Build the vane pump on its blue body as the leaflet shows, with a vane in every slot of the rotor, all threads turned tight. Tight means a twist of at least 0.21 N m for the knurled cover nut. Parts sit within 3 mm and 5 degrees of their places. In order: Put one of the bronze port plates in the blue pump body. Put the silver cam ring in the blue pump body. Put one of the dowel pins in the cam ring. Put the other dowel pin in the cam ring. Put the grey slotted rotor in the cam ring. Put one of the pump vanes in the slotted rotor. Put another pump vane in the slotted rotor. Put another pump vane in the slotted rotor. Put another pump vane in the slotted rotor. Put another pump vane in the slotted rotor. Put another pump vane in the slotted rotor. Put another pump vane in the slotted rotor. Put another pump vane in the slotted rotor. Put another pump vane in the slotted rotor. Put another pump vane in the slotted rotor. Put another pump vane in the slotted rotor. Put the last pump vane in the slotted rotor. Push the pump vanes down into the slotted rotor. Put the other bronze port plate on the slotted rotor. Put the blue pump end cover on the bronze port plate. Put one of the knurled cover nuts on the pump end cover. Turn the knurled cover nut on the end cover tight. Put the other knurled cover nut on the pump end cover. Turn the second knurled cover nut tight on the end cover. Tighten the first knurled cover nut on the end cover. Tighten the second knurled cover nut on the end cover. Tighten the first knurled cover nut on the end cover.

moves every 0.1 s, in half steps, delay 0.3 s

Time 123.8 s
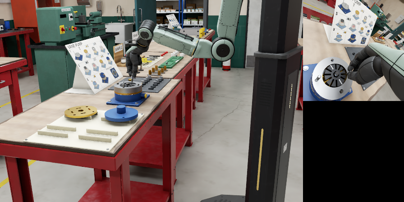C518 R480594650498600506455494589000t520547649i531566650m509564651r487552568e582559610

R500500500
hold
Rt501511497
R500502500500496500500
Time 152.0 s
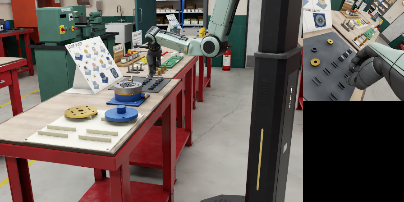C518 R503605706499600504506496600026t520534649i530578650m508579650r487548580e575557621

R510516516
R503508505502502500500
hold
hold
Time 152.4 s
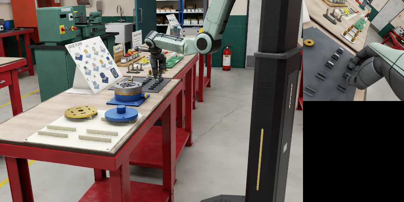C518 R510613720501600504529496596026t520534649i530578650m508579650r487548580e569555629

R500504498t500502500i500498500m500498500
R500508498t500505500i500495500m500495500
R500512500t500505500i500495500m500495500
R500514500t500505500i500494500m500495500
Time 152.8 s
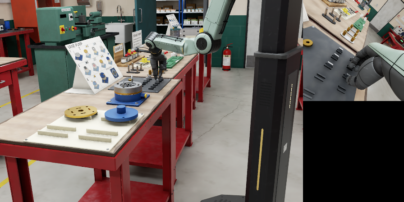C518 R510613721501600505529495596026t520534649i530578650m508579650r487548580e569555630

R500518500500500498500t500505500i500494500m500495500
R500518500t500505500i500494500m500495500
R500512500t500505500i500494500m500495500
R502508500t500505500i500494500m500495500
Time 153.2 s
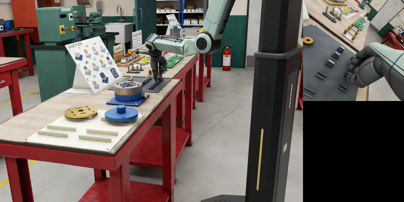C518 R510616720501600505529495596014t520540649i531572650m508573650r487548580e569555630

Rt499505500i500494500m500495500
Rt499501499i500498499m500497499
Rt500505498i499496498r500500499
Rt501511496i499495497m500497497r500500496
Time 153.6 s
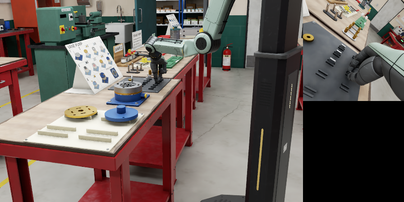C518 R510619721502600505529495596003t520545649i531566651m508567650r487548580e568554630

Rt501514496i498494498m500496498
Rr500500496
Rt501512496i498493498m499495498r500500497
R498496500i499492497r500500497
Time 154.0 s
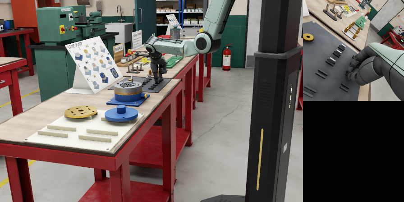C518 R510619721502600505529495596001t520545649i531564650m508565650r487549578e568554630

R498494500t502511496r500501497
R500486500
R499478496500498500500r500501497
R493468485500488500500
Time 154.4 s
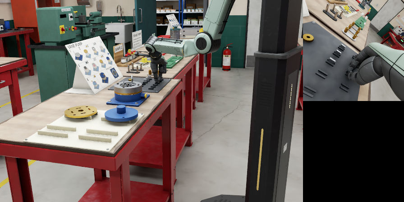C518 R510618721502600505529495596000t520546648i531564650m508566650r487549573e568554630

R486460472500478500500r500501497
R475454450500464500500
R464450432502448500500
R455452418502438500500r500501499
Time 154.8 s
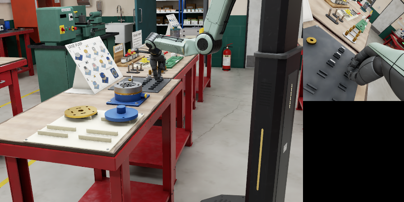C518 R509613718501600505523495597000t520546648i531564650m508566650r487550570e569555628

R449454411500432500500
R449456409498428500500
R449456409498428500500
R449456411498430502500
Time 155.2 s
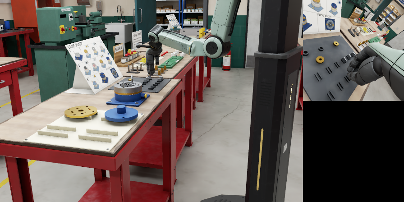C518 R501602703500600507483493598000t520546648i531564650m508566650r487551568e577558620

R449456409498428502500
R449458407498428502500
R446464405498426500500
R447478407498428500500
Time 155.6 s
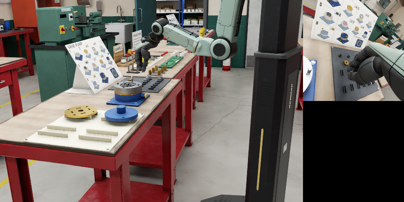C518 R491593685497600506440493580000t520546648i531564650m508566650r487551568e584559614

R450494415498432502500
R462516433497446503500
R473536453496462501500
R484546473498478500500
